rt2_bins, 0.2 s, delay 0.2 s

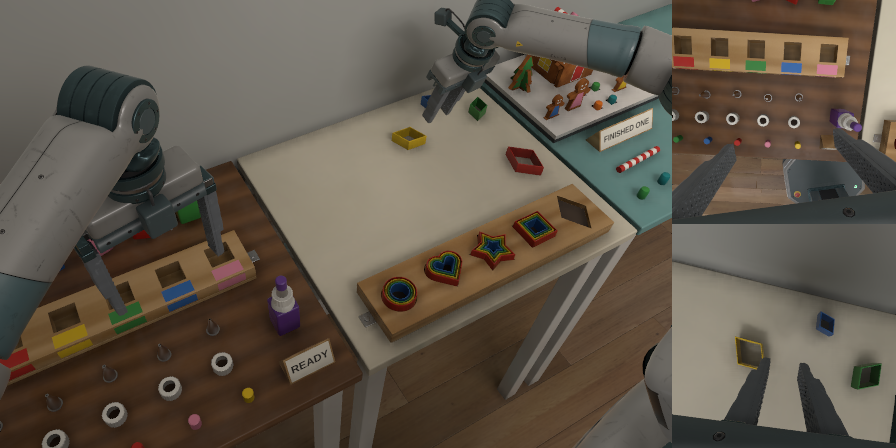R 721 -473 74, 30 -3 -95, -11 -99 0, 37. L 594 195 253, 0 0 -100, 0 -100 0, 128. Base. Camera 147 314 865, 47 -42 -78, -65 -76 2

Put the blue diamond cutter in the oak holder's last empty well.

0 147 110 120 127 124 129 182 128 128 128 128 128 128 0 128 128 128
